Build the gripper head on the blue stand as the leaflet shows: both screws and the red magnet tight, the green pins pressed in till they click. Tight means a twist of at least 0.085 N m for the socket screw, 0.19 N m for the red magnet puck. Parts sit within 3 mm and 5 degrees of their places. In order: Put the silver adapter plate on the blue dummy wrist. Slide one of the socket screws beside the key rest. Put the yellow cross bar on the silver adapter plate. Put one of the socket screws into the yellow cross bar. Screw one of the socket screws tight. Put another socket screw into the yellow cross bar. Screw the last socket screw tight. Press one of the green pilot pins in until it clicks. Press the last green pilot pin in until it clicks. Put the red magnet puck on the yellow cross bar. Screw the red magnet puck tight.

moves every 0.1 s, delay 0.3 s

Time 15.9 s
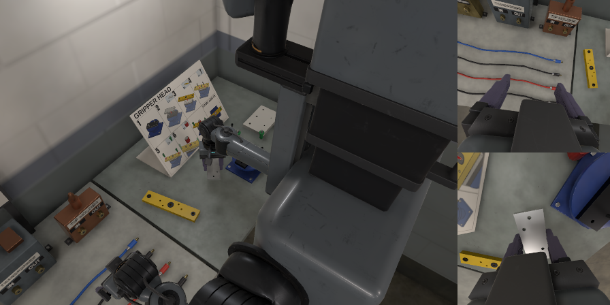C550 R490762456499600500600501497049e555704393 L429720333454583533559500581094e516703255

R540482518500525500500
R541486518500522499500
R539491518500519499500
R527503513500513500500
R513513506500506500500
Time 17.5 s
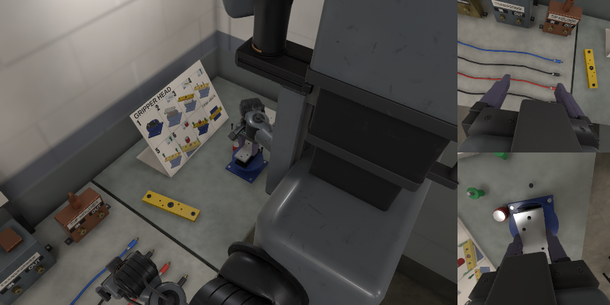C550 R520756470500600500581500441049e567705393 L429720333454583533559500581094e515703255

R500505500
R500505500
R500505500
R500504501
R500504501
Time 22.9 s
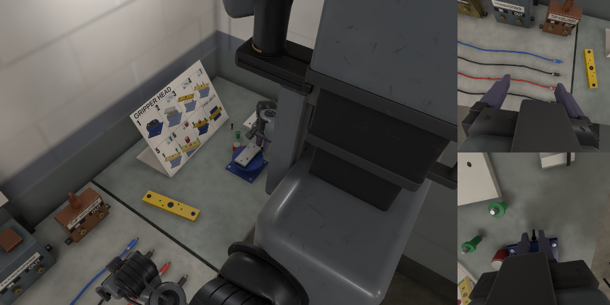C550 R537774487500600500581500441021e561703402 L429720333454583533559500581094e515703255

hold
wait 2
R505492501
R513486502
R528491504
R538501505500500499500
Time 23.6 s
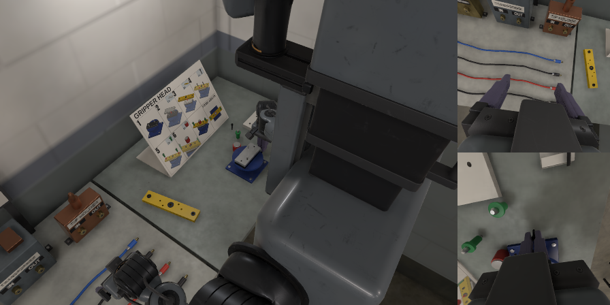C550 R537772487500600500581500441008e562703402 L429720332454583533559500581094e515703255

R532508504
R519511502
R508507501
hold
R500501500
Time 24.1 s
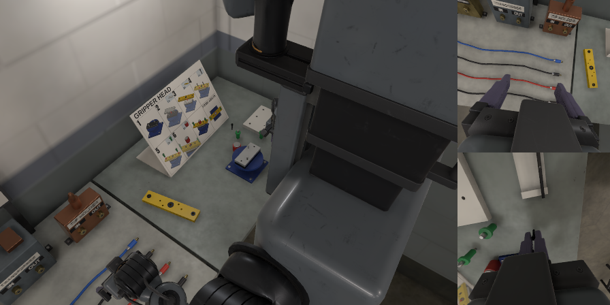C550 R552772489500600500581500441008e566703401 L429720333454583533559500581094e515703255

hold
R500500500500500500540
R500499500500500500540
R500500500500500500540
R500500500500500500540
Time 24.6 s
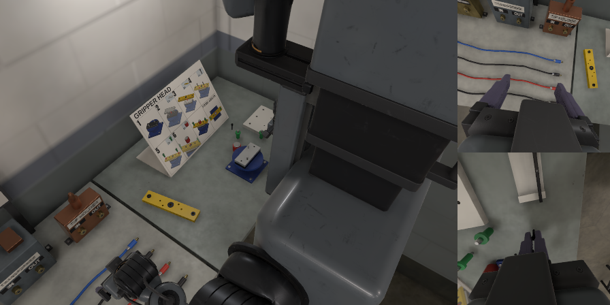C550 R553774489501600500581499441008e567703401 L429720332454583533559500581094e515703255

R500500500500500500540
hold
hold
hold
hold
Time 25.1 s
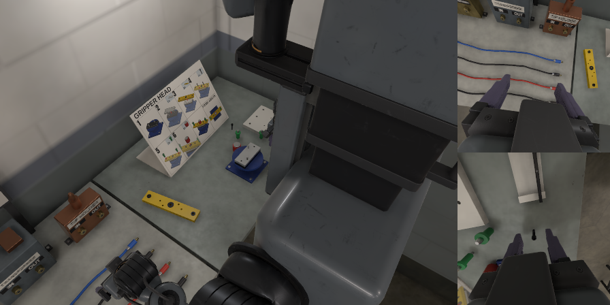C550 R553773489501600500581499441048e567703401 L429720333454583533559500581094e515703255

hold
R500498500
R500489500
R499477499500499500500
R496464498500495500500
R492458495500490500500
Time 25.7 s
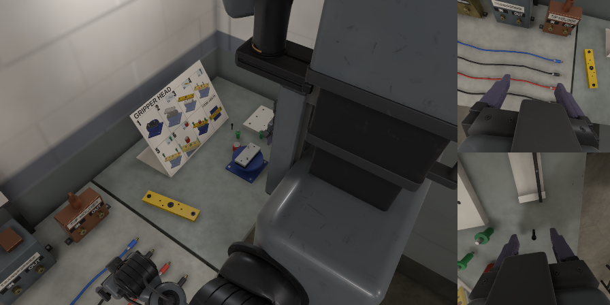C550 R553773489501600500581499441065e567704401 L429720332454583533559500581094e515703255

R480464487500487500500
R468476479500485500500
R460490474499483500500
R458499472499482500500
R457502472499481500500
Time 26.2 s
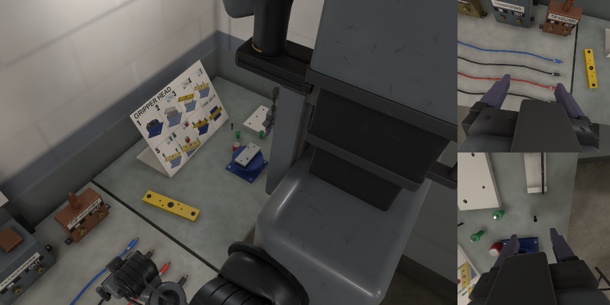C550 R546754485501600501589500455065e570705397 L429720333454583533559500581094e515703255

R458503472500480501500
R457504472500479501500
R457504472499478500500
R457503473499477500500
R457503473500477501500
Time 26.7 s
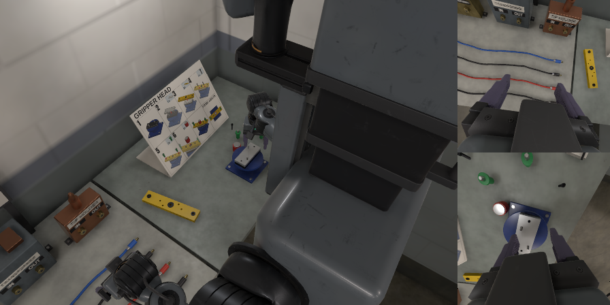C550 R523753470500600501600500491065e567706391 L429720333454583533559500581094e515703254

R458504472500477501500
R458504472500477500500
R458503473500478500500
R457503473500478500500
R457503472499478500500
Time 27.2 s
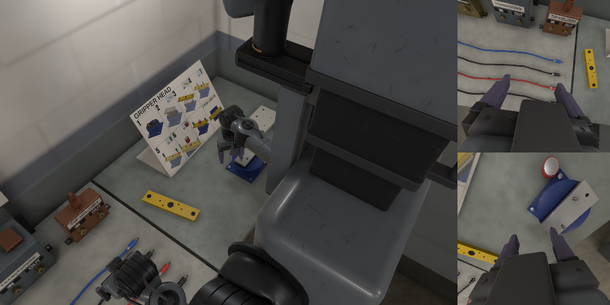C550 R499755454500600500594500534065e561705390 L429720332454583533559500581094e515703254

R458503472499479501500
R458503473500480501500
R458503473500482500500
R457503473500483500500
R457504472500484501500
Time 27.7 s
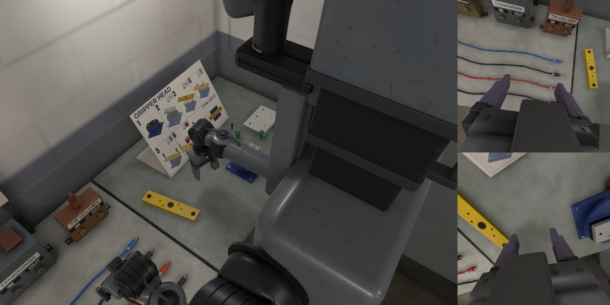C550 R475757439500600500571500570065e550703391 L429720332454583533559500581094e515703254

R459508473500486501500
R464513476499488500500
R476517484499492500500
R488518492500496501500
R498512498
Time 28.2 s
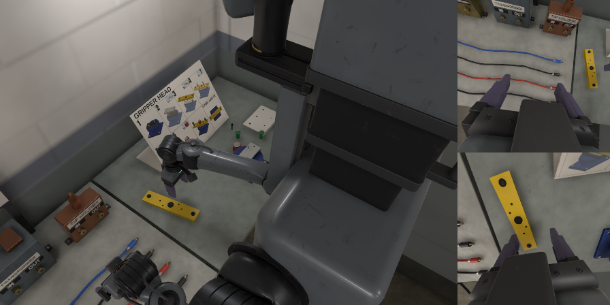C550 R453760425500600501549499587065e537698392 L429720332454583533559500581094e515703254

R500504500
hold
hold
R500507500
R500515500
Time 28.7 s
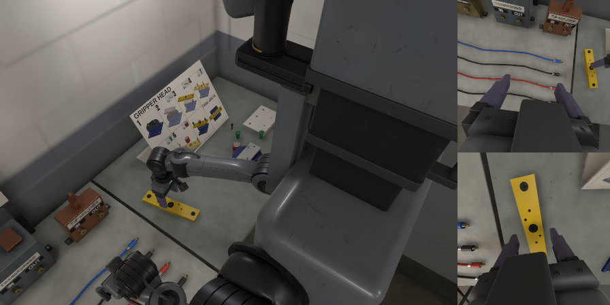C550 R446767421500600500542500591065e530694393 L429720333454583533559500581094e515703255

R500522499
R500526499
R500523500
R500516500
R500508500
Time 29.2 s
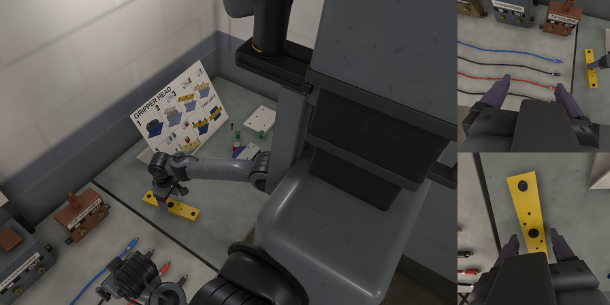C550 R446775421500600500542500591065e529693394 L429720332454583533559500581094e515703254

hold
R500500500
hold
R500500500500500500460
R500500500500500500460
R500500500500500500460
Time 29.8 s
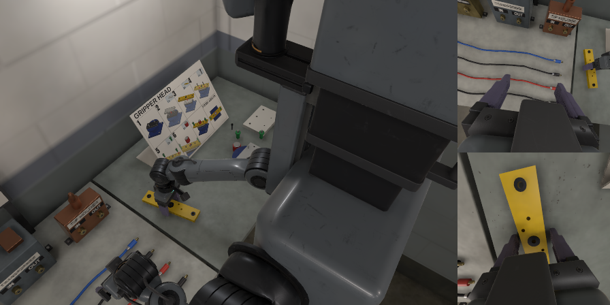C550 R446781421500600500542500591065e526690395 L429720333454583533559500581094e515703255

hold
R500500500500500500460
R500500500500500500490
R500500500500500500490
R500500500500500500490
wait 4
R500489501
R502478503500498500500
R509470511500493500500
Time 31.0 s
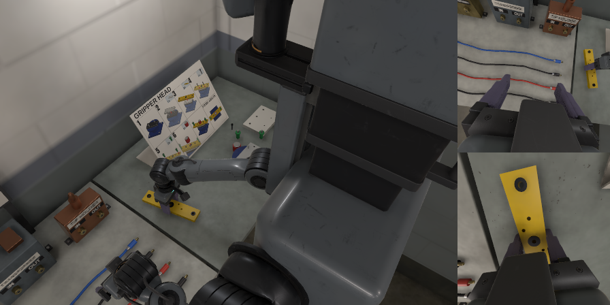C550 R446781421500600500542500591048e526690395 L429720333454583533559500581094e515703255

R518466520500488500500
R526472529500484500500
R530481533500480499500
R532486535500477499500
R531487536500476500500
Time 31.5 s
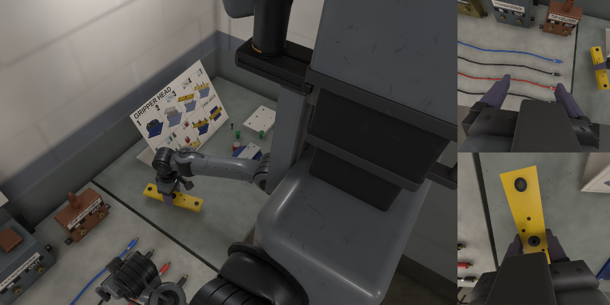C550 R452767427499600500529500596048e537697395 L429720332454583533559500581094e516703255

R531488535500476500500
R531488534500476500500
R531489533500475500500
R531489534500475499500
R532488535500475499500
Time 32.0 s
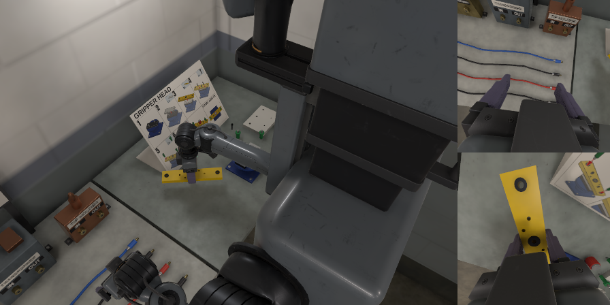C550 R470760446500600500484500599048e545699399 L429720332454583533559500581094e516703255

R531488535500475500500
R532488534500477500500
R532488535500479500500e499494518
R532490535500482500500e501492521
R530493534500485500500e505492522
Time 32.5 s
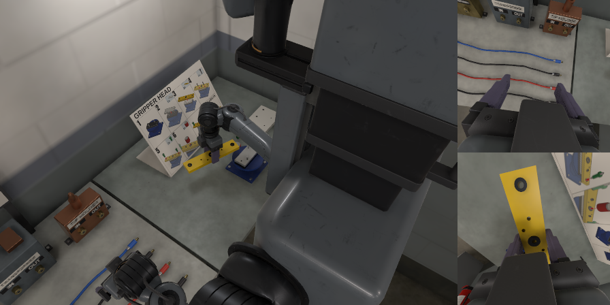C550 R486755462500600500443500582048e547699403 L429720332454583533559500581094e516703255

R522502524500490499500e510495519
R513508513e512499514
R505507505500499500500
hold
hold
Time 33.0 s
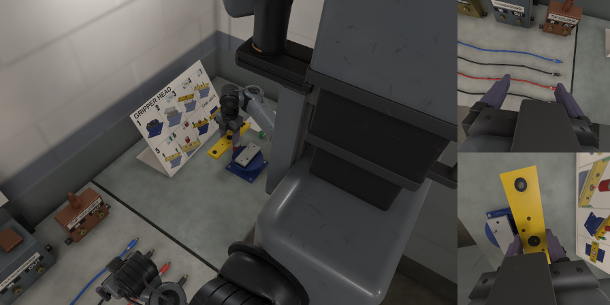C550 R503752480500600500420500560048e549695414 L429720333454583533559500581094e516703255

hold
hold
hold
B496500500
B483500500
B468500501
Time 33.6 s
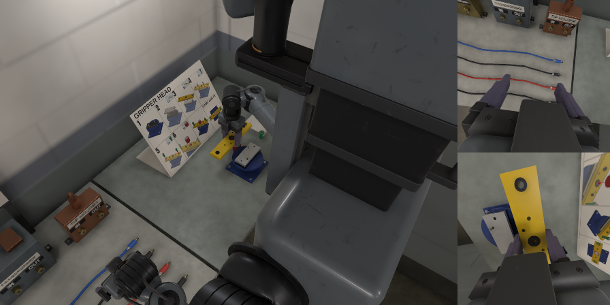C550 R504754481500600500419500559048e551695416 L429720332454583533559500581094e515703255

B459500501
B459499500
B469499500
B486500500
hold
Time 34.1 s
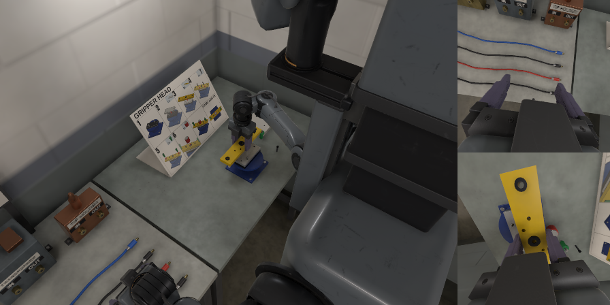C550 R518754471500600499419501559048e565695406 L443720322454583533559500581094e529703245

hold
hold
hold
hold
hold
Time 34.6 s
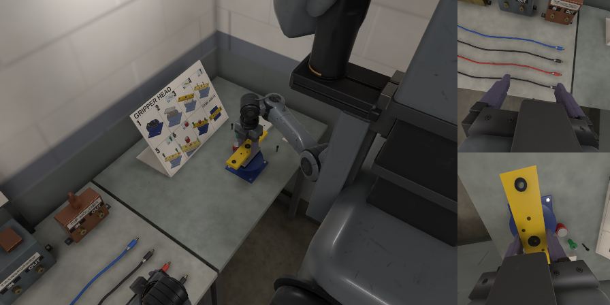C550 R520754469500600500419500559048e567694404 L445720321454582533559500581094e532703243

hold
hold
R500500500
R500502500500502500500
R500503500
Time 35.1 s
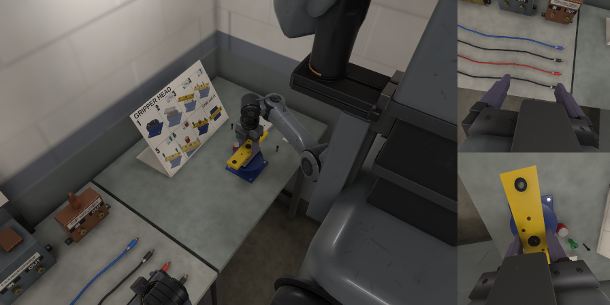C550 R520754469500600500419500559048e567695404 L445720321454583533559500581094e532703243

R500503500
R499503500
R499504500
R500504501
R501503501
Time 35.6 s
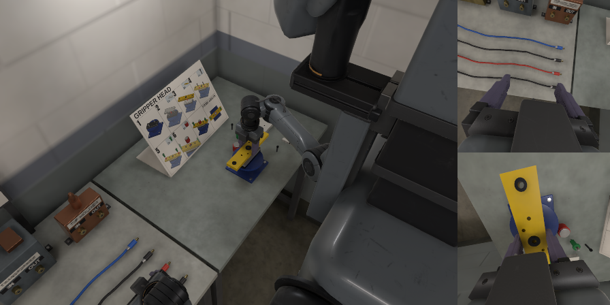C550 R520756469500600500420500560048e569695404 L445720321454583533559500581094e532703243

R500503501
R499504500
R500504500
R500504500
R500504500
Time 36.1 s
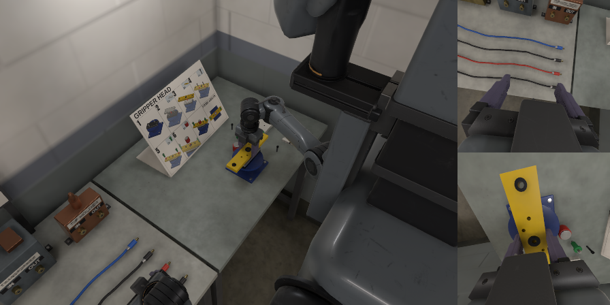C550 R520759469500600500420500560048e571695406 L445720321454583533559500581094e532703243

R500503500
R500502501
R500502500
hold
hold
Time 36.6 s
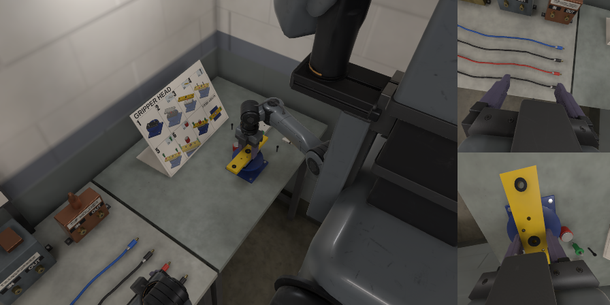C550 R520761469500600500420500560048e572695406 L445720321454583533559500581094e532703243

R500499500500500500500
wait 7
R500500500500500500514
R500500500500500500512
hold
hold
hold
hold
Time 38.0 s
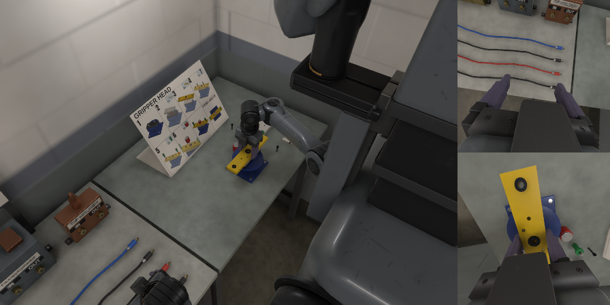C550 R520761469500600500420500560048e572695406 L445720321454583533559500581094e532703243

R500498500
R501489501
R505480504
R519479512500497500500
R535482521500494499500e497499501
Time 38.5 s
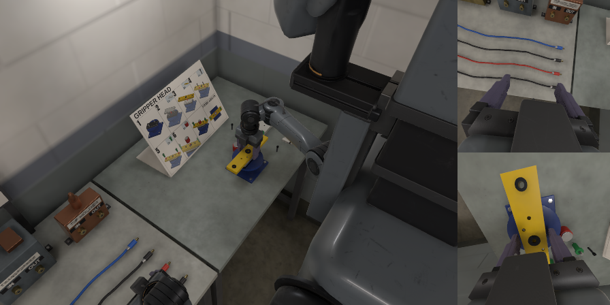C550 R520758469500600500420500560060e571695406 L445720321454583533559500581094e532703243

R544487527500492499500e504498506
R545492527499491500500e510497510
R546494527500490500500e515495513
R544498526500490499500e520495515
R531517519500491499500e530496515
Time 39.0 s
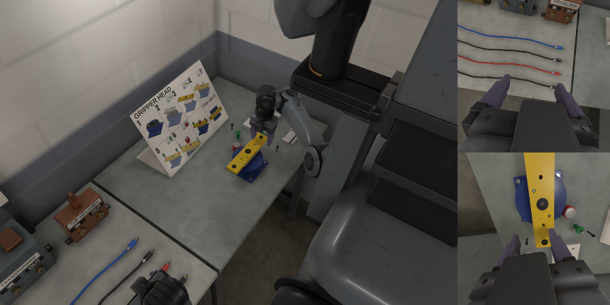C550 R539750480500600500414500550060e571694407 L445720321454583533559500581094e532703243

R516536511500493500500e536496514
R508539503500495500500
R503529500
R499516500
hold
